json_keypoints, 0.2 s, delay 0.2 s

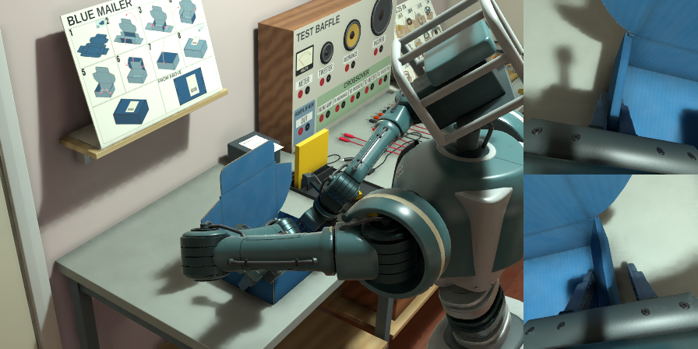R 457 -122 837, 54 0 -84, 0 -100 0, 52. L 457 98 824, 53 0 -85, -1 -100 0, 10. Base. Camera -376 1104 1858, 53 -68 -50, -79 -61 -1
{"right": {"points": [392.1, -121.7, 937.7, 457.4, -85.7, 837.0, 457.3, -157.9, 836.9]}, "left": {"points": [393.2, 98.5, 926.2, 456.4, 82.9, 824.2, 456.7, 113.3, 824.3]}, "base": [0.0, 0.0, 0.000]}

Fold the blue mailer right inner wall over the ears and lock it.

{"right": {"points": [394.5, -122.1, 923.5, 458.6, -109.4, 821.9, 458.6, -137.7, 822.3]}, "left": {"points": [392.3, 100.3, 911.9, 458.0, 85.5, 811.4, 458.2, 115.8, 811.7]}, "base": [0.0, -0.1, 0.000]}
